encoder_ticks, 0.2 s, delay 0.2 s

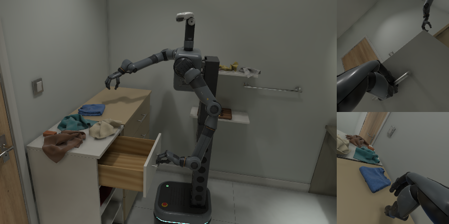R joints 47 71 -61 110 59 -32 24, 628 -183 1094, 15 10 -98, 80 57 18, 37, tips 17 20 124, 26 73 125, 6 73 125, -15 73 121. L joints -45 16 -1 64 -4 75 17, 177 397 836, 82 -7 -57, -57 4 -82, 0, tips 17 -41 123, 24 -51 125, 6 -47 123, -13 -53 120. Torso joints 830. Base. Camera 37 1776 1735, 7 -92 -38, -99 -9 5
2581,2860,1351,3294,2717,1685,2317,37,17,20,124,26,73,125,6,73,125,-15,73,121,1536,2232,2038,2777,2002,2897,2247,0,17,-41,123,24,-51,125,6,-47,123,-13,-53,120,830,0,0,2048

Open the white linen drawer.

2579,2861,1352,3297,2714,1685,2319,37,17,20,124,26,73,125,6,74,125,-15,73,121,1527,2233,2038,2766,2004,2918,2244,0,22,-67,111,22,-29,114,6,-40,118,-13,-50,119,830,0,0,2048
